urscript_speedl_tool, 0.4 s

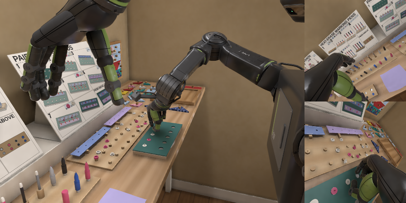R 5 404 802, 0 100 0, -29 0 96, 7, tips 17 31 106, 18 63 107, 6 43 74, -10 41 66, -21 39 59. L -105 109 334, 0 100 0, 94 0 -33, 96, tips 15 12 123, 21 -106 124, 4 -106 125, -13 -107 122, -28 -104 102. Base. Camera 435, 0 34 94, 100 0 0

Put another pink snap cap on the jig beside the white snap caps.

speedl(in_tool([-0.048, 0.153, -0.003, 0.00, 0.00, 0.00]), a=5) # right
rq_move(236) # right
set_thumb([0.000, 0.000, 0.000]) # right
set_index([0.000, 0.000, 0.000]) # right
set_middle([0.000, 0.000, 0.000]) # right
set_ring([0.000, 0.000, 0.000]) # right
set_little([0.000, 0.000, 0.000]) # right
speedl(in_tool([0.002, 0.000, -0.001, 0.00, 0.00, 0.00]), a=5) # left
rq_move(0) # left
set_thumb([0.000, 0.000, 0.000]) # left
set_index([0.000, 0.000, 0.000]) # left
set_middle([0.000, 0.000, 0.000]) # left
set_ring([0.000, 0.000, 0.000]) # left
set_little([0.000, 0.000, 0.000]) # left
set_base([0.000, 0.000, 0.000])
